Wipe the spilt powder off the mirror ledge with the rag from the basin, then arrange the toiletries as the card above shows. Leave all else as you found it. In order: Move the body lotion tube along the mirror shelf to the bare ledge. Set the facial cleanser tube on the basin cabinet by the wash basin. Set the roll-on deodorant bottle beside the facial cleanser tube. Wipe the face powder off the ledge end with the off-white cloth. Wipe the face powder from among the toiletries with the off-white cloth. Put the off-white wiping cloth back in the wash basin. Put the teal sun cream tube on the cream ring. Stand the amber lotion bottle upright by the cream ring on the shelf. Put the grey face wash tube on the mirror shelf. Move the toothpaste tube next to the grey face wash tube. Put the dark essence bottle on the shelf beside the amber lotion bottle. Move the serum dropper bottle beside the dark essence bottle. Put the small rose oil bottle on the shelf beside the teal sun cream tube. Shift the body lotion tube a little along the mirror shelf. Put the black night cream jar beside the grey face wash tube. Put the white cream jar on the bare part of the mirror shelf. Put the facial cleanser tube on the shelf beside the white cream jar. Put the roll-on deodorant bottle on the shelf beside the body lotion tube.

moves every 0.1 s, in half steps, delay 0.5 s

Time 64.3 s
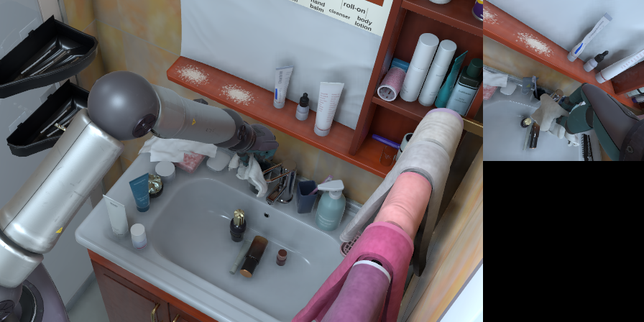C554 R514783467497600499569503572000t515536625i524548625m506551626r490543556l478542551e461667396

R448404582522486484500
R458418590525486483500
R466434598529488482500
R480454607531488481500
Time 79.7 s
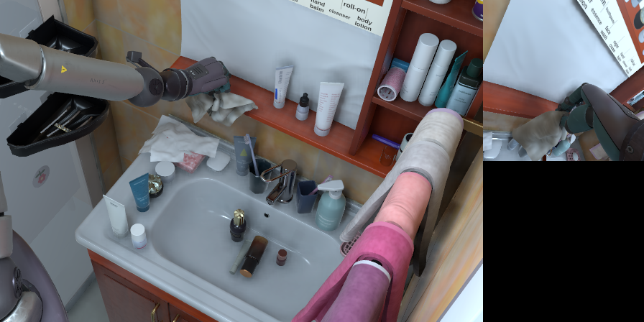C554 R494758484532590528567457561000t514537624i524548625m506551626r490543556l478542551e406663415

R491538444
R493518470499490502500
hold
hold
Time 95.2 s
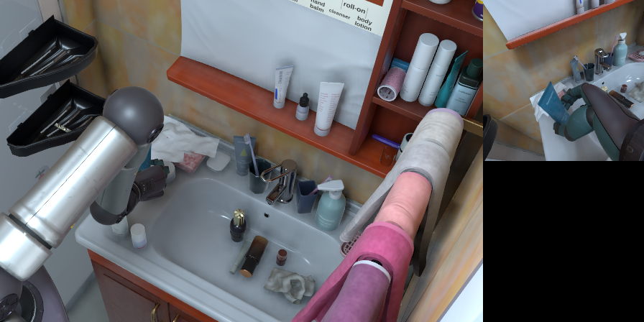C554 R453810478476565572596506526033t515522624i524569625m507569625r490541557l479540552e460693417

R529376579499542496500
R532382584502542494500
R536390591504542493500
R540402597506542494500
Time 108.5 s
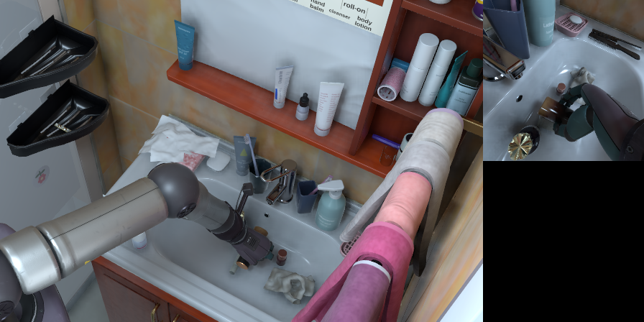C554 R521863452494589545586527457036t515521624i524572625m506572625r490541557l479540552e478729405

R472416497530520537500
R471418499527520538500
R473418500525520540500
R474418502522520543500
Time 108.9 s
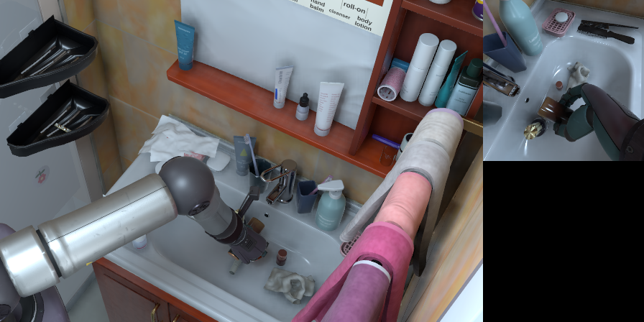C554 R517850451487576563575549456036t515521624i524572625m506572625r490542557l478541551e487717392

R475418507519520544500
R476418509517520545500
R476418509515520545500
R476418509512520546500
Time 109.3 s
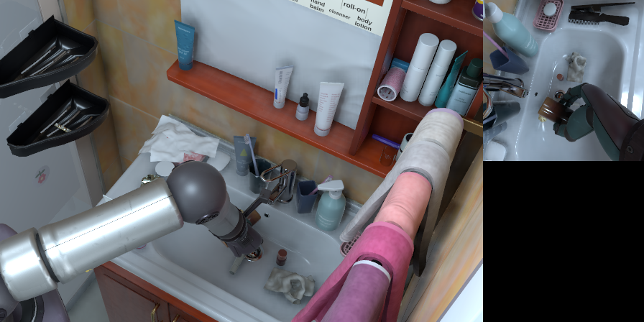C554 R513837451481562576558569458036t515521624i524572625m506572625r490542556l478541551e487705389

R475420511510520547500
R476420515508520547500
R477420518505520548500
R476420522505520548500
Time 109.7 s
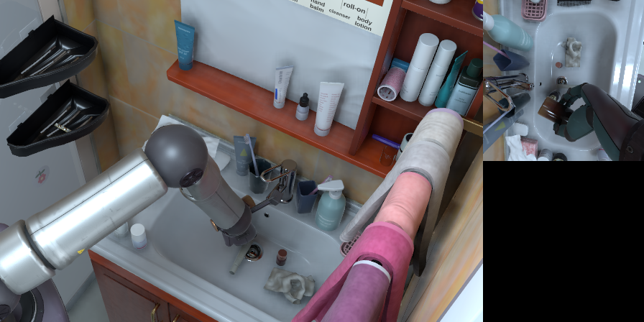C554 R509824453477549584536585461036t515521624i524572625m506572625r490542556l478541551e478694397

R477420524504520547500
R477420526504520547500
R480420529502520547500
R479420533499520548500
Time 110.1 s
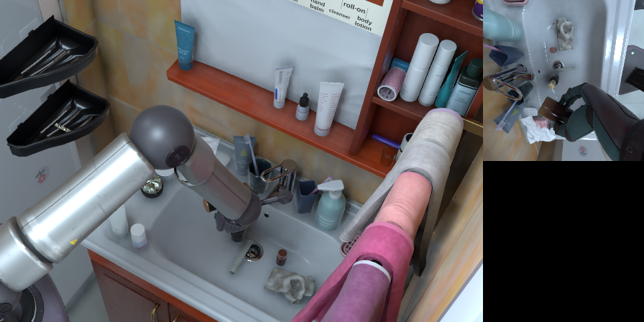C554 R505811455476538589509592463036t515521624i524572625m506572625r490542556l478541551e474687399

R480422536499520548500
R478422541499522548500
R481424544499522548500
R481424551500522546500
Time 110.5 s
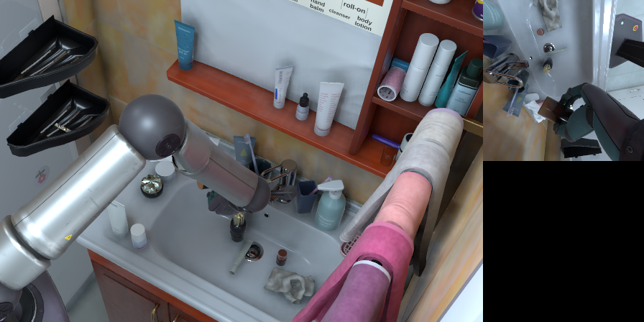C554 R502798459477531592481592465036t515521624i524572625m506572625r490542556l478541551e471682399

R483428553498522546500
R481430559500522546500
R482432563500524546500
R483438570502524547500
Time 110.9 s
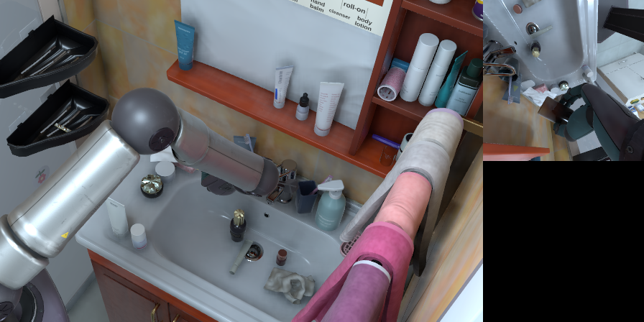C554 R499786466481526595454583468036t515521624i524572625m506572625r490542556l478541551e469679398

R485442573502524547500e499516515
R484448581504524547500
R485454586504522546500
R485464592506522546500
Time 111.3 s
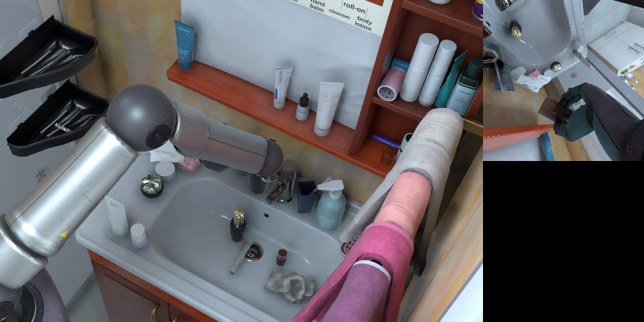C554 R496775475487523596431568474036t515521624i524572625m506572625r490542556l478541551e469678399

R486472596506520546500
R487484599505520548500
R486490601506516546500
R487498591503512541500
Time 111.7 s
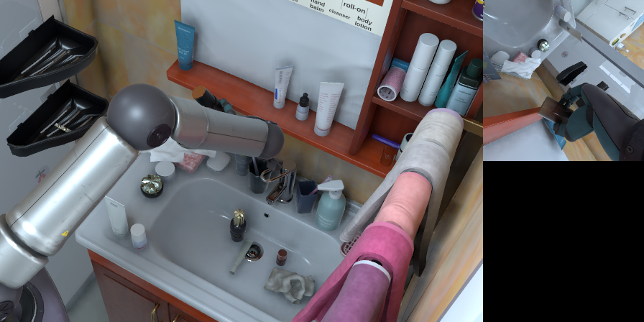C554 R494767487494521598414548484036t515521624i524572625m506572625r490542556l478541551e468680401

R488504576504508533500
R493506546501504521500
R494502523
hold
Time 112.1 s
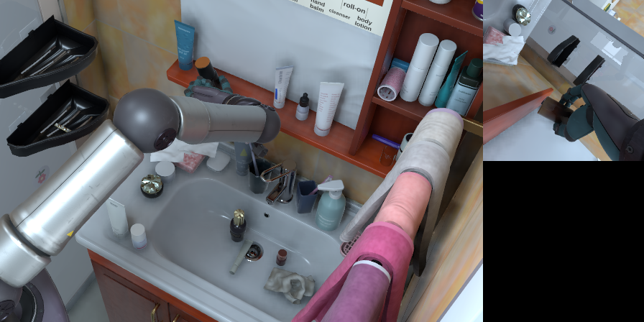C554 R492763503500518598403525495036t515521624i524572625m506572625r490542556l478541551e470689405

hold
hold
hold
R498504514501500504500
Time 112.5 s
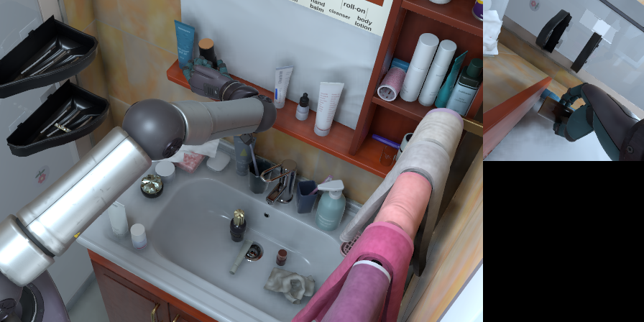C554 R490764515501517599400508500036t515521624i524572625m506572625r490542556l478541551e471699409

R495510528501500511500
R495518536500500513500
R496522532499500510500
R498522520
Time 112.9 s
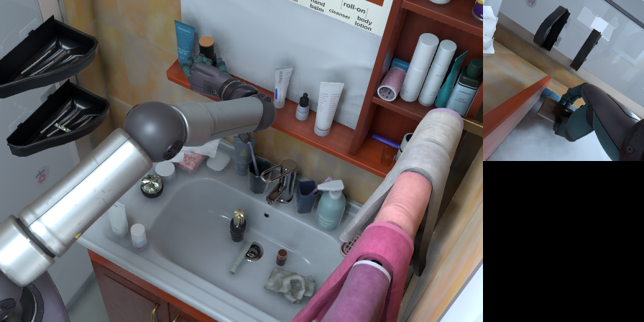C554 R490763515501517599400507500036t515521624i524572625m506572625r490542556l478541551e471699409

R498518508
R497512501
hold
hold
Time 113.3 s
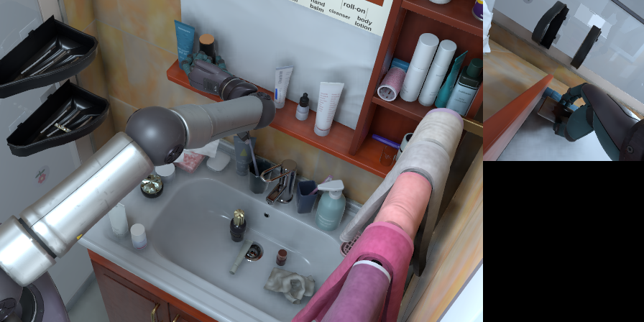C554 R490766520500517598400501499036t515521624i524572625m506572625r490542556l478541551e471706412

hold
R499502496499500502500t502518496i499491498m500491497
Rt501506499i500497499m500497499
Rt500499500i500501500m500501500
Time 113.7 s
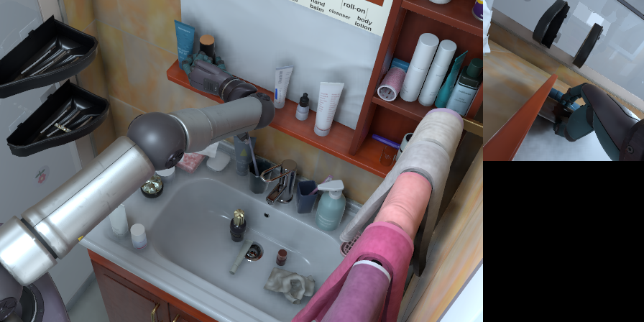C554 R489768522500518598400500500036t515521624i524572625m506572625r490542556l478541551e471710413

Rt500497500i500504500m500503500
Rt501496500i500506500m500505500
Rt501495500i500506500m500507500r500500503l500499502
Rt501497500m500505500r500499504l500498505
Rm500502500r500500505l500499504
